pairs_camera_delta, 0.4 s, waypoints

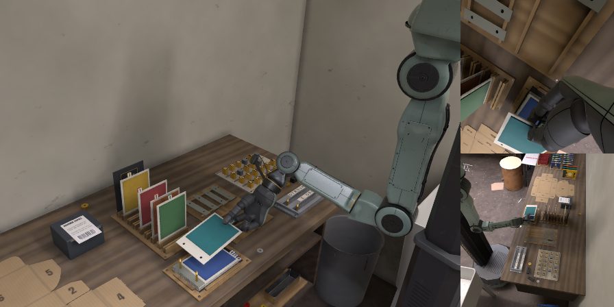R -9 211 1263, -78 38 -50, 1 81 59, 0, tips 19 46 149, 31 64 151, 7 66 150, -13 52 67. Base. Camera 899, 3 -88 -48

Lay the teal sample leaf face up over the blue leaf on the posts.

position x=+12 y=+17 z=+2 rotation rx=-3.5 ry=+0.9 rz=-0.5 thumb thumb_x=+3 thumb_y=+21 thumb_z=-7 index index_x=-2 index_y=-10 index_z=-4 middle middle_x=+0 middle_y=-8 middle_z=-4 ring ring_x=+0 ring_y=-1 ring_z=+0 | base forward=+0 left=+0 turn_left=+0.0
